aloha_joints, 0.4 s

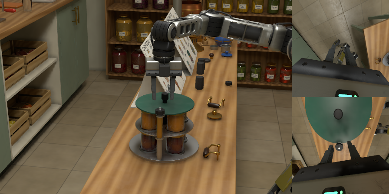R joints 101 18 -93 67 99 -95 146, 537 -92 223, 0 0 -100, -99 12 0, 45. L joints 95 95 -66 125 -72 114 69, 268 390 272, 0 0 -100, 57 -82 0, 30. Torso joints 336. Base. Camera 829 1324 774, -15 -92 -36, -99 16 1
[1.666, 1.655, -1.146, 2.184, -1.256, 1.995, 1.203, 0.28, 1.764, 0.315, -1.616, 1.167, 1.733, -1.655, 2.550, 0.41, 0.336, 0.000, 0.000, 0.000]

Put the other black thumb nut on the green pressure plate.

[1.666, 1.655, -1.145, 2.184, -1.257, 1.995, 1.203, 0.28, 1.794, 0.643, -1.561, 1.541, 1.746, -1.721, 2.297, 0.41, 0.336, 0.000, 0.000, 0.000]
